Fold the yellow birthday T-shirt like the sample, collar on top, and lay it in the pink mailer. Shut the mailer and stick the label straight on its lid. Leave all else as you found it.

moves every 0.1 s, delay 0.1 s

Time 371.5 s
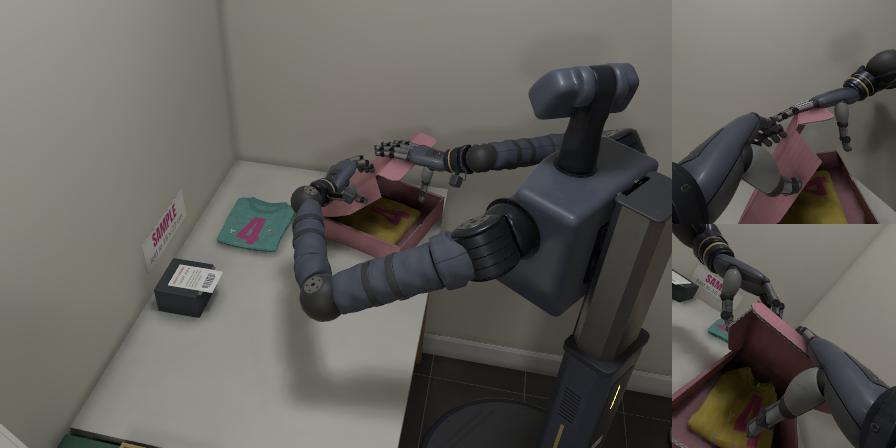C540 R548770623454586523422449537096t531478619i526644596m504653602r483645598l460623584e662753636 L522764609560569542481562424065t514493625i521413625m504413625r487413622l473411609e496750494

R508488512498499500500
R512491517499498500500 Li500501500
R515496522
R515498525500499500500
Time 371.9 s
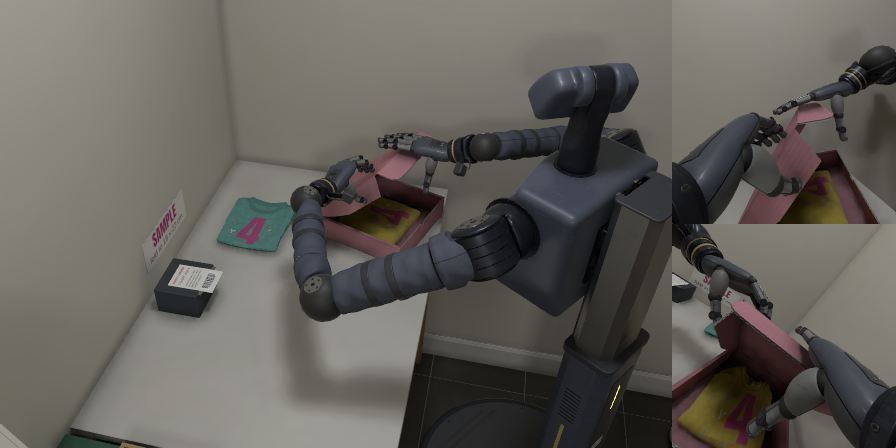C540 R552766629455587520421450537096t531478619i526644596m504653602r483645598l460623585e670747638 L522764609560569542481562424065t514493625i521413625m504413625r487413622l473411609e496750494

R515499525500498500500
R516499524500498500500
R516499524500498500500
R516499524e521482499
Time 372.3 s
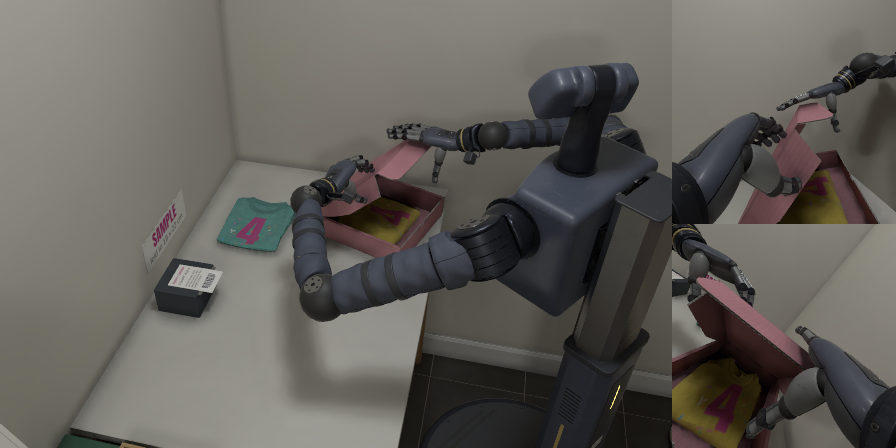C540 R558766640455587519420451535096t531478619i526644596m504653602r483645598l460623585e681740637 L522764609560569542481562424065t514493625i521413625m504413625r487413622l473411609e496750494

R516500524500499500500
R516502524500499500500 Li500501501
R516503524500499500500
R516503524500498500500 Li500502500
